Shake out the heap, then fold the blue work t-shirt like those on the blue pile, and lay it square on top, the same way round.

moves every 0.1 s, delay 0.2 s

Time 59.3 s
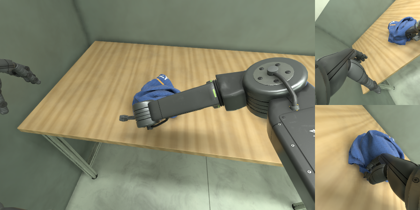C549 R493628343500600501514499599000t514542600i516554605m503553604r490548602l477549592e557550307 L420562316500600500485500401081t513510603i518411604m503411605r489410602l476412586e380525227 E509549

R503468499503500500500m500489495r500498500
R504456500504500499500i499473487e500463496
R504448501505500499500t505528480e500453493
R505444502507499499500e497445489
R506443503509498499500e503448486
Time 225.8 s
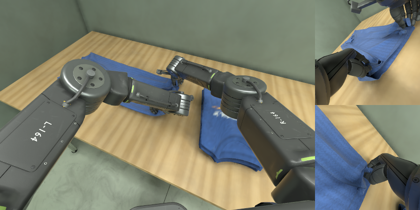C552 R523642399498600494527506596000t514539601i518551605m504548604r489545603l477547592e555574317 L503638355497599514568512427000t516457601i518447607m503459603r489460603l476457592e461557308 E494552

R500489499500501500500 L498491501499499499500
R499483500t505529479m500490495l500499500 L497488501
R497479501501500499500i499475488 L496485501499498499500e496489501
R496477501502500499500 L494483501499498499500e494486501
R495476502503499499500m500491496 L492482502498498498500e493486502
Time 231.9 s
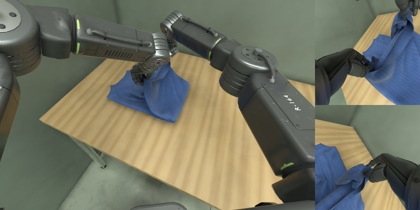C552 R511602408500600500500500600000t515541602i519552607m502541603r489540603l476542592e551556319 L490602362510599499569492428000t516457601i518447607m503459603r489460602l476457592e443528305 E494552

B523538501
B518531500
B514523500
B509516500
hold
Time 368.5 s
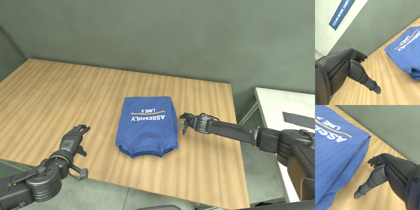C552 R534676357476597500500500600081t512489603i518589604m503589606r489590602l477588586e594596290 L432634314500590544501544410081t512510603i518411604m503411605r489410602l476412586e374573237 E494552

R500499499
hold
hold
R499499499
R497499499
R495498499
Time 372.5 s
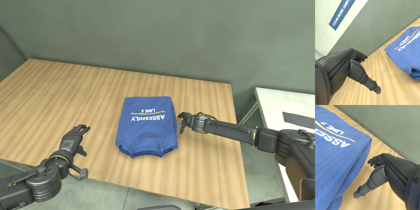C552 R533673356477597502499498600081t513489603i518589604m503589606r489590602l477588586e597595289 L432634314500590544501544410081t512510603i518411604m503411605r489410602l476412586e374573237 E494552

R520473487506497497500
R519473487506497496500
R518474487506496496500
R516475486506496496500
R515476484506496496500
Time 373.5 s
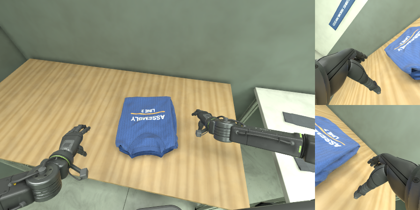C552 R548653345487598517489481598081t513489603i518589604m503589606r489590602l477588586e615582276 L432634314500590544501544410081t512510603i518411604m503411605r489410602l476412586e374573237 E494552

R505477474507497496500
R504478475506497496500
R503480476505497496500
R501483480505498497500
R501487485504498498500
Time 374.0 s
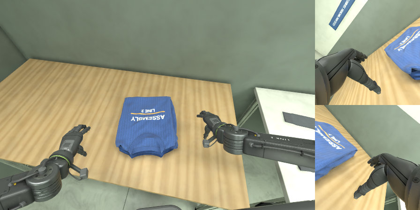C552 R550643335492596527483472595081t513489603i518589604m503589606r489590602l477588586e620577269 L432634314500590544501544410081t512510603i518411604m503411605r489410602l476412586e374573237 E494552

R500492491
hold
hold
hold
hold
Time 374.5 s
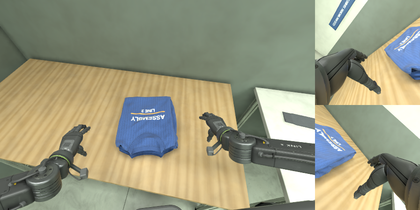C551 R551639331493595531481469593081t513489603i518589604m503589606r489590602l477588586e622575267 L432634315500590544501544410081t512510603i518411604m503411605r489410602l476412586e374574237 E494552

hold
hold
hold
hold
hold
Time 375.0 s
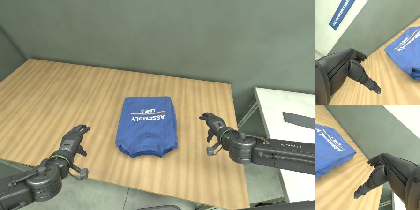C552 R551639331493595530481469593081t513489603i518589604m503589606r489590602l477588586e622575267 L432634314500590544501544410081t512510603i518411604m503411605r489410602l476412586e374574237 E494552

hold
hold
hold
hold
hold
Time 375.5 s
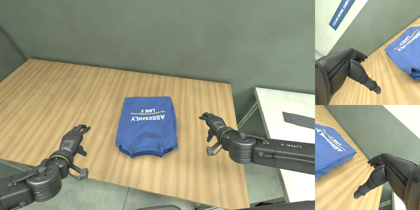C552 R551639331493595530481469593081t513489603i518589604m503589606r489590602l477588586e622575267 L432634314500590544501544410081t512510603i518411604m503411605r489410602l476412586e374574237 E494552

done
